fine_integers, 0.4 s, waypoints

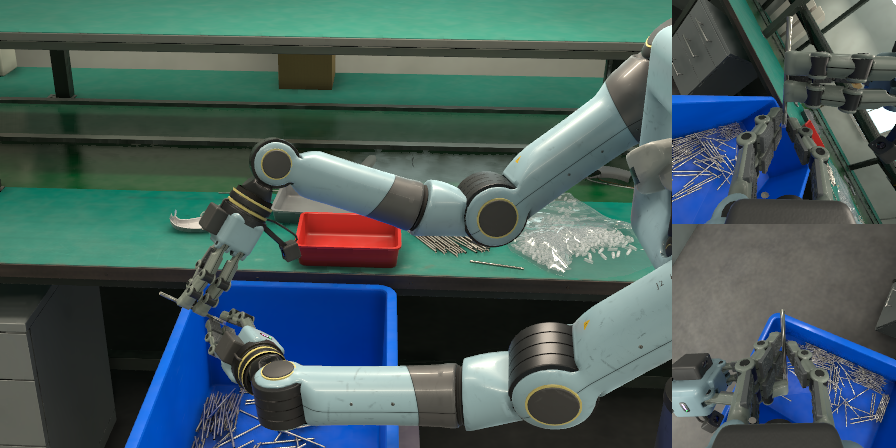R 716 -58 188, 49 36 -79, 46 -88 -12, 5. L 673 -69 149, 47 -88 -12, -49 -37 79, 6. Camera 457 991 822, 5 -90 -43, -100 -5 0
71573,-5757,18824,-26818,-5977,-8554,513,67304,-6920,14883,17624,-1438,8421,599

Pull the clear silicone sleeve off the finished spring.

71606,-5828,18840,-26825,-6021,-8568,1110,67337,-6975,14823,17627,-1444,8425,0
